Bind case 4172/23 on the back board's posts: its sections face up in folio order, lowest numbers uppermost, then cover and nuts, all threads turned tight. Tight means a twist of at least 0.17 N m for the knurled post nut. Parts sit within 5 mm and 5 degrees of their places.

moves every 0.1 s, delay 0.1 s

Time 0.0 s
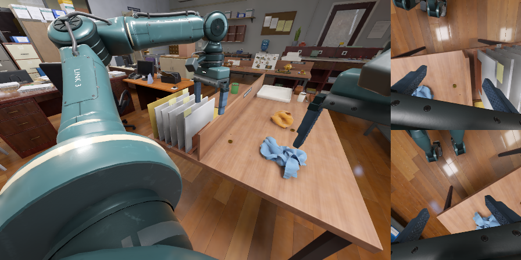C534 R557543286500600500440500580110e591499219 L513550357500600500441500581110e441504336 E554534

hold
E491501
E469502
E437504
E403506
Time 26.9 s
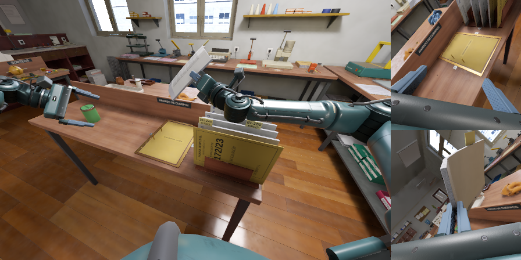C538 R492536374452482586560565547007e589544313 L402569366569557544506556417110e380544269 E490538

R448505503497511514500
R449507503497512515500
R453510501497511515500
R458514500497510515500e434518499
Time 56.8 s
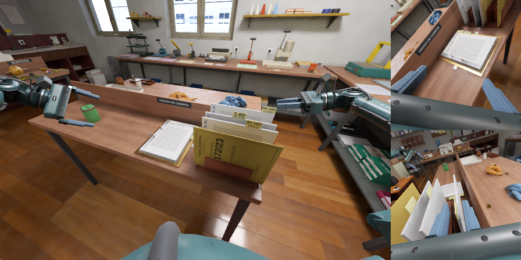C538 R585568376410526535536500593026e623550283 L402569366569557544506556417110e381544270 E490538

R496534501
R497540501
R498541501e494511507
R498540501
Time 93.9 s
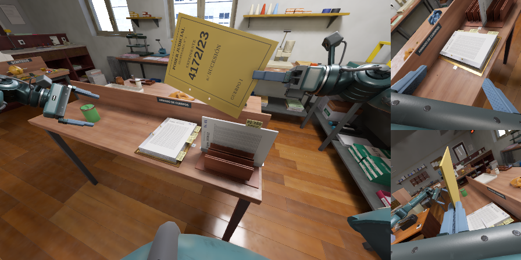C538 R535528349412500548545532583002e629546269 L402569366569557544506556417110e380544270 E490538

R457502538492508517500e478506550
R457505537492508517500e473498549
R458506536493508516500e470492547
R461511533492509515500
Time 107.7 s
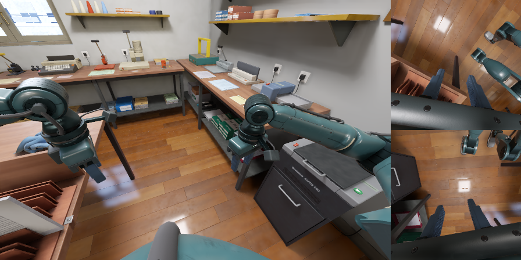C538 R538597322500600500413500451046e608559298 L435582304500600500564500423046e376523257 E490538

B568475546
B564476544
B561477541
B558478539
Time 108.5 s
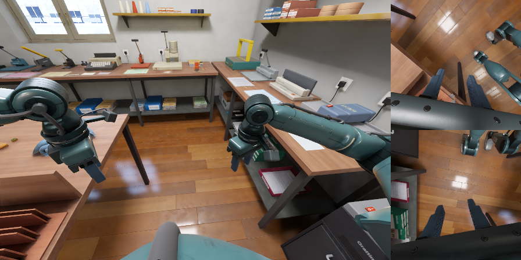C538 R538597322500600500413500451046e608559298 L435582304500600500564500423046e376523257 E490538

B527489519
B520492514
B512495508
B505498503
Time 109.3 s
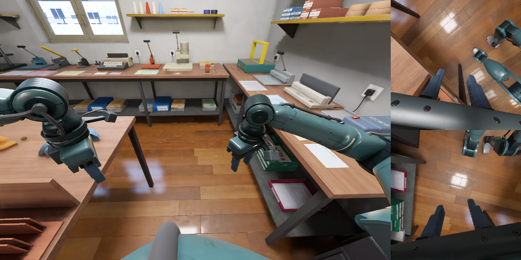C538 R538597322500600500413500451046e608559299 L435582304500600501564501423046e376523258 E490538

B532486531
B538484538
B544482543
B549480548
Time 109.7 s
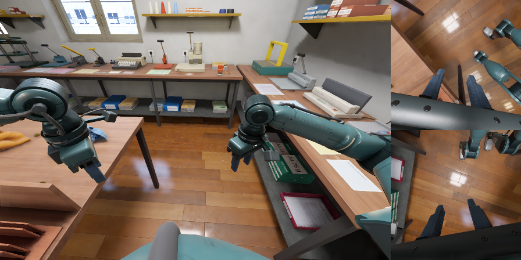C538 R538597322500600500413500451046e608559299 L435582304500600500564500423046e376523258 E490538

B555478553
B559477557
B562476560
B565475564
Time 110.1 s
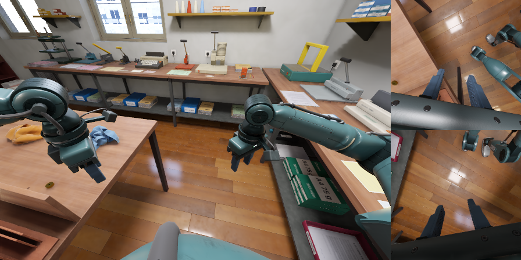C538 R538597322500600500413500451046e608559299 L435582304500600501564500423046e376523258 E490538

B567475566
B569474568
B570473568
B569473568
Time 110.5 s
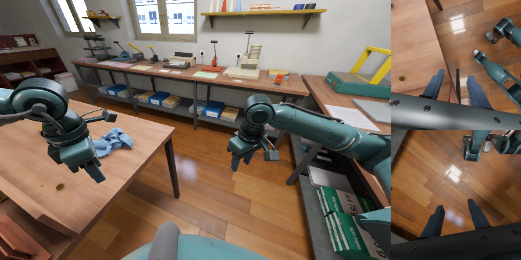C538 R538597322500600500413500451046e608559298 L435582304500600500564500423046e376523257 E490538

B568474567
B567475565
B565475564
B561476560
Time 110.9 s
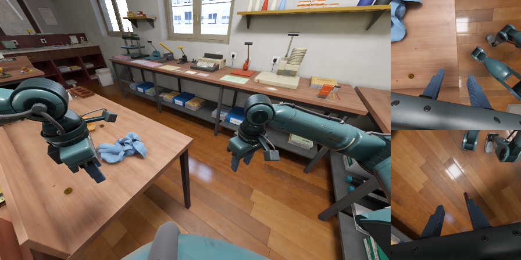C538 R538597322500600500413500451046e608559298 L435582304500600500564500423046e376523257 E490538

B557477556
B553479552
B548481547
B542483541
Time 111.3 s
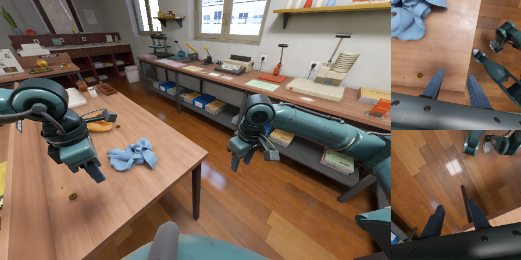C538 R538597321500600500413500451046e608559298 L435582304500600500564500423046e376523257 E490538

B536485536
B530487530
B523490523
B516493516
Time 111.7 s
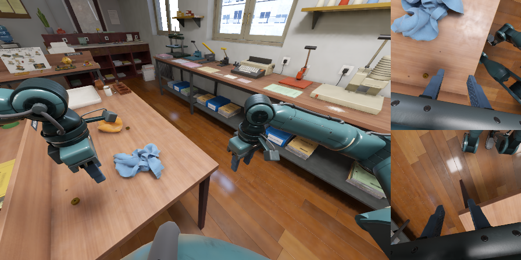C538 R538597321500600500413500451046e608559298 L435582304500600500564500423046e376523257 E490538

B509496509
hold
hold
hold
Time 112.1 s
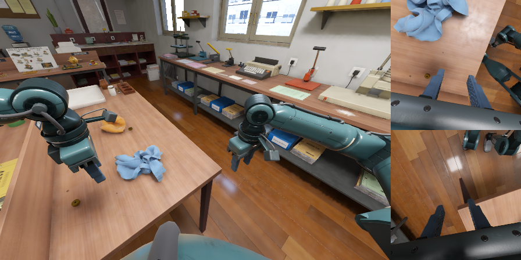C538 R538597322500600500413500451046e608559298 L435582304500600500564500423046e376523257 E490538

hold
hold
L489507499496498500500
L477515497493496500500
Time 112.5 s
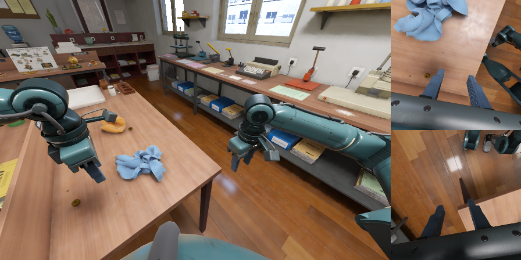C538 R538597322500600500413500451046e608559298 L433583304500600498564499423046e376524257 E490538

L466526497492496501500
L460533497494498502500
L457537498496500503500
L456538499498501504500
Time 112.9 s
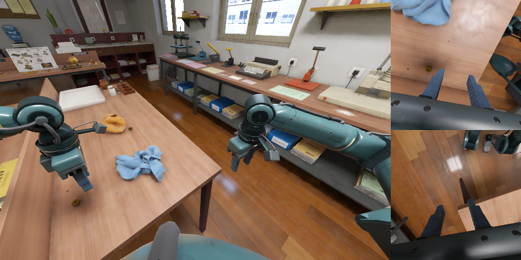C538 R538597322500600500413500451046e608559298 L417596303498599489567493426046e372531251 E490538

L458538500500502504500e493511485
L458539500501503503500
L459539501504504500500
L463539501507504497500
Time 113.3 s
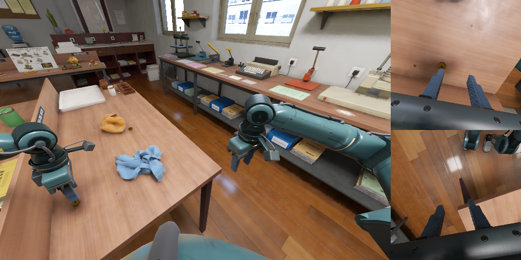C538 R538597322500600500413500451046e608559298 L400612303494599491564496423046e369537244 E490538

L471532501508503495500
L481521500506502496500
L491510500504501498500
hold
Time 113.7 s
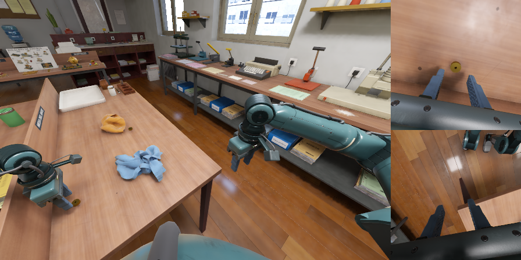C538 R538597322500600500413500451046e608559298 L391622303500600500562500421046e367541237 E490538

L500500501
hold
L500501500500500500490
L502503501
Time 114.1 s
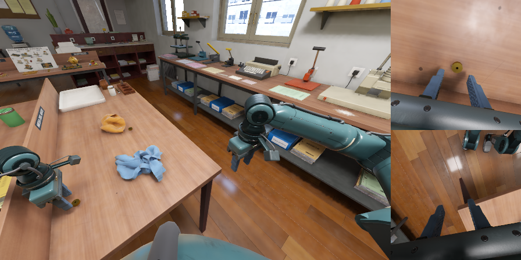C538 R538597322500600500413500451046e608559298 L391622303500600500562500421043e367541237 E490538

L503505502
L504509503
L504512503500500499500
L504512503
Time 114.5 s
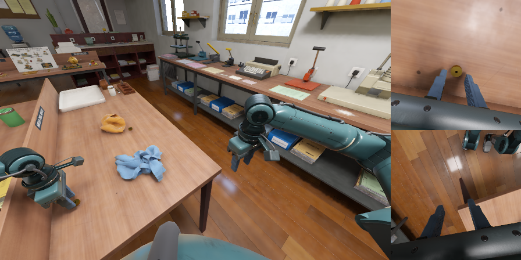C538 R538597322500600500413500451046e608559298 L392626304500600500562500421036e367542240 E490538

L502511501
L500508500
L500505500
hold
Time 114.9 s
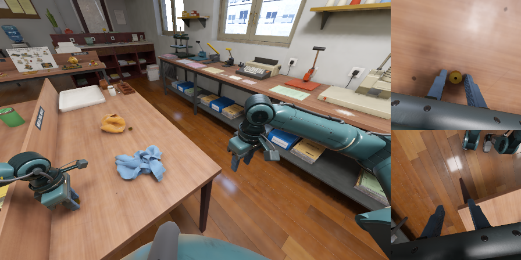C538 R538597322500600500413500451046e608559298 L393630304500600500562500421036e368543241 E490538

hold
L500500500500500500464
hold
hold
hold
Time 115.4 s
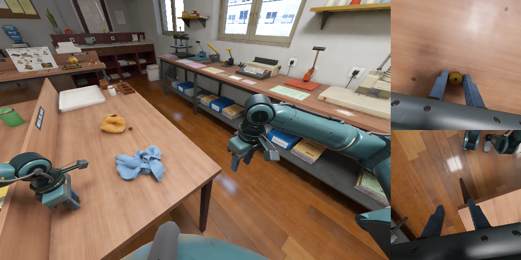C538 R538597322500600500413500451046e608559298 L393630304500600500562500421024e368543241 E490538

hold
hold
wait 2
L500492500
L501483500
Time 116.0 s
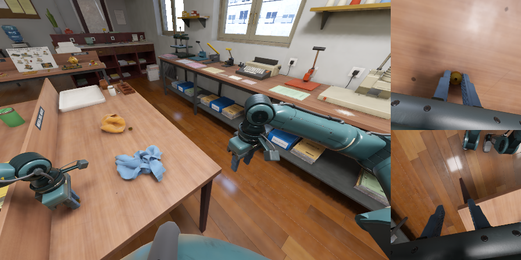C538 R538597322500600500413500451046e608559298 L393629304500600500562500421022e368543241 E490538

L506471501500497500500
L512463500499493500500
L523457501499487500500e501487502
L533456501499483500500e503484509
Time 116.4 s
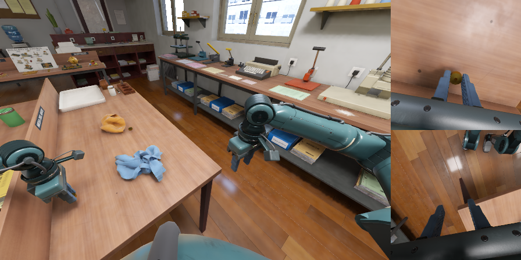C538 R538597322500600500413500451046e608559298 L398614305501600500569499428022e367539239 E490538

L538457502499481501500
L539458502499480501500
L539458502499479500500
L540460501500479499500
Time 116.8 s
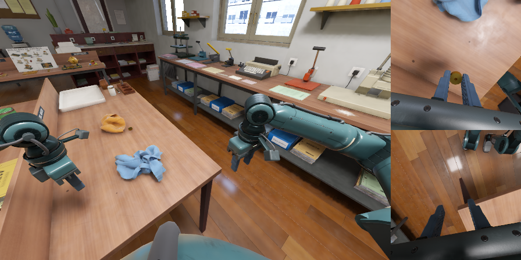C538 R538597322500600500413500451046e608559298 L414596305500600498587500450022e370532247 E490538

L543464498500480499500
L544471496501481500500e513478522
L536480496501485500500
L526487497501489500500
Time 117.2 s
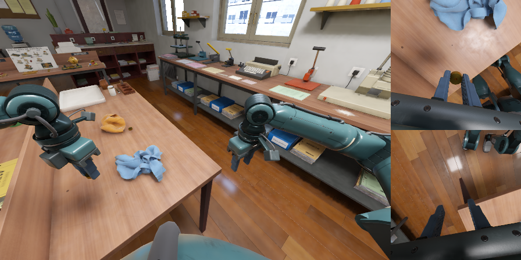C538 R538597322500600500413500451046e608559298 L432583304500600500597500476022e375524255 E490538

L513495498
L504498500500498500500
L500500500
hold
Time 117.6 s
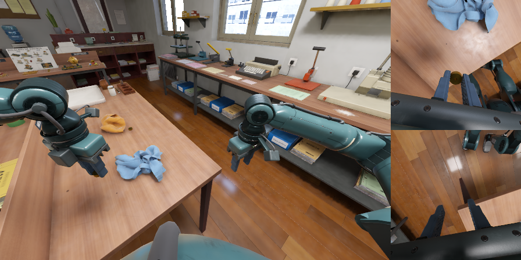C538 R538597322500600500413500451046e608559298 L434582304500600500598500479022e376523257 E490538

R501500500
R507500500500501500500
R515500499500502500500
R529500499500504500500
R542500499500505500500
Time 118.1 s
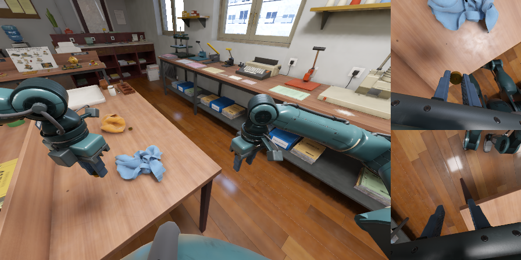C538 R543597321500600500412500453046e613558294 L434582304500600500598500479022e376523257 E490538

R550500498500506500500
R553500498500507500500
R554500498500507500500
R555500498499507500500
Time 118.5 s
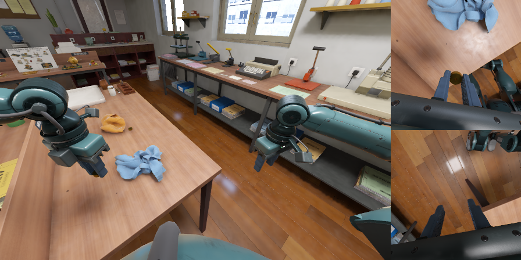C538 R564597321500600500408500461046e627551275 L434582304500600500598500479022e376523257 E490538

R555499498500507500500
R554499498500507500500
R554500498500507499500
R554501499500507499500
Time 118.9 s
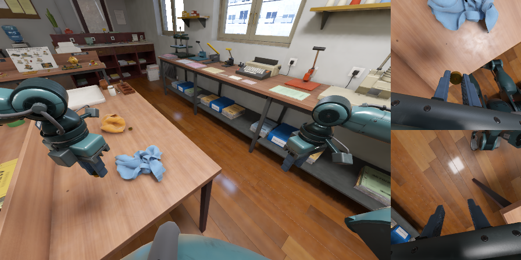C538 R587597320499600500404499470046e632541258 L434582304500600500598500479022e376523257 E490538

R552500499500506500500
R550500499500506500500
R542500499500506500500
R533500499500505500500e500496490
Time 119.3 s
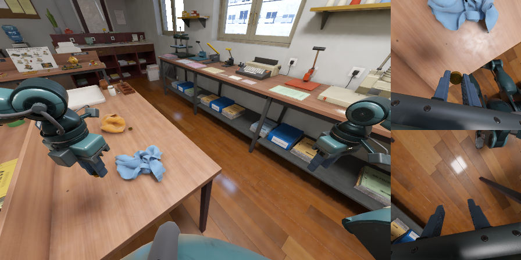C538 R608597320500600500402500479046e633535248 L434582304500600500598500479022e376523257 E490538

R522500499e500500495
R513500499500501499500
R506500499500501499500
R502500500
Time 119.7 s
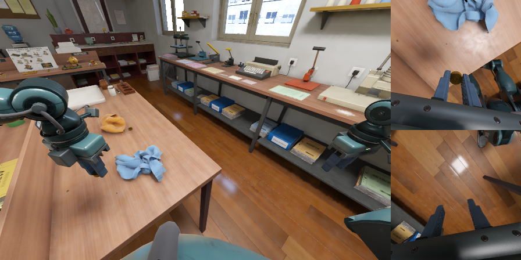C538 R617597320500600500402500483046e633534246 L434582304500600500598500479022e376523257 E490538

hold
hold
B500500501
B500500506
B500499513
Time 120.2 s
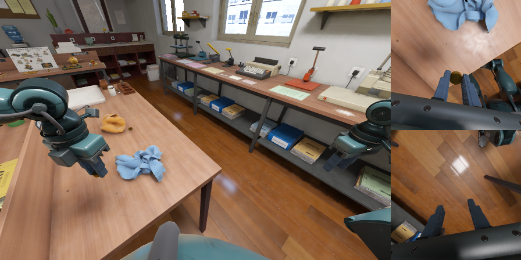C538 R617597320500600500401500483046e633534246 L434582304500600500598500479022e376523257 E490538

B501498520
B502498527
B502498534
B502497540
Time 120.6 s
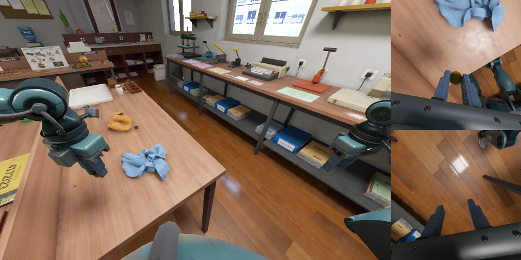C538 R617597320500600500401500483046e633534248 L434582304500600500598500479022e376523256 E490538

B503497545
B503496552
B503496558
B504496562
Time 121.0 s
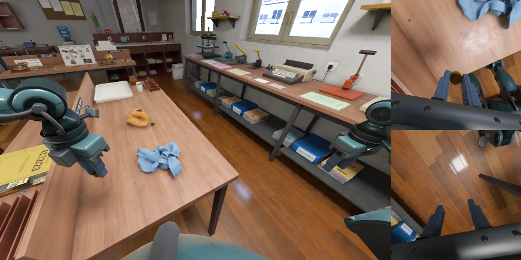C538 R617597320500600500401500483046e633534249 L434582304500600500598500479022e376523255 E490538

B505495567
B504495572
B504495576
B505495578
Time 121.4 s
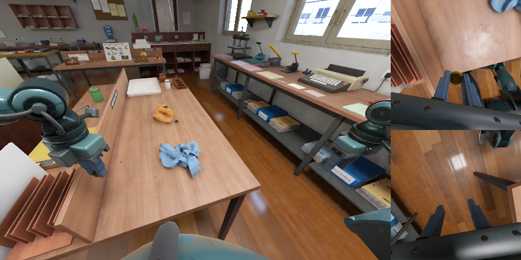C538 R617597319500600500401500483046e633534250 L434582304500600500598500479022e375523254 E490538

B505494582
B505494585
B505494586
B506494586
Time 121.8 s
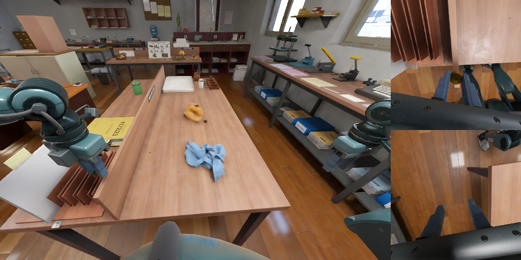C538 R617597320500600500401500483046e633534251 L434582304500600500598500479022e375523253 E490538

B506494586
B505494587
B505494587
B505494585
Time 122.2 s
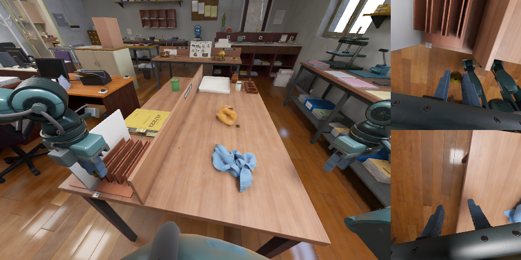C538 R617597320500600500401500483046e633534250 L434582304500600500598500479022e375523253 E490538

B505494585
B505494583
B505494580
B505495577
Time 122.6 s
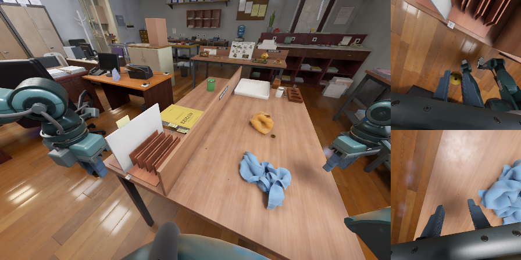C538 R617597320500600500401500483046e633534250 L434582304500600500598500479022e375523254 E490538

B505495573
B504495569
B504496563
B503496558
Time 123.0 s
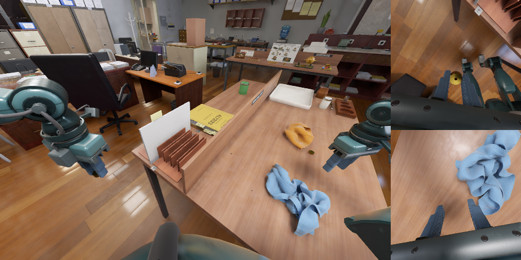C538 R617597320500600500401500483046e633534249 L434582304500600500598500479022e376523255 E490538

B503496553
B503496548
B503497542
B502498535
